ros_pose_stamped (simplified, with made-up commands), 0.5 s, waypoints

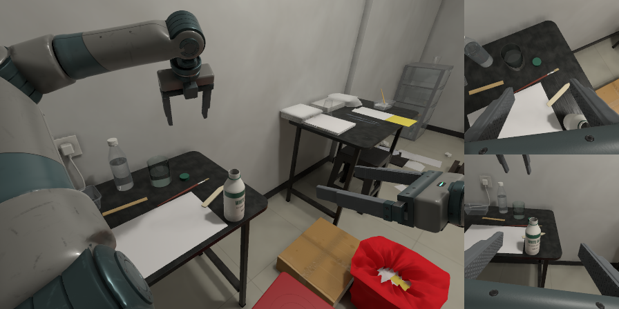R 531 219 324, 5 94 -34, 100 -7 -6, 128. L 432 660 360, 21 47 -86, 95 -30 7, 94. Camera 112 72 608, 56 66 -50, 77 -64 0
right_pose: {position: {x: 0.5310, y: 0.2191, z: 0.3238}, orientation: {x: -0.609, y: -0.545, z: -0.405, w: 0.411}}
right_gripper: {position: 0.1280}
left_pose: {position: {x: 0.4325, y: 0.6602, z: 0.3595}, orientation: {x: -0.771, y: -0.577, z: -0.234, w: 0.132}}
left_gripper: {position: 0.0940}

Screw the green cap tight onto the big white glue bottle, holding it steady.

right_pose: {position: {x: 0.5001, y: 0.3364, z: 0.3113}, orientation: {x: -0.588, y: -0.529, z: -0.451, w: 0.413}}
left_pose: {position: {x: 0.4470, y: 0.7245, z: 0.3278}, orientation: {x: -0.632, y: -0.751, z: -0.144, w: 0.128}}
left_gripper: {position: 0.0849}
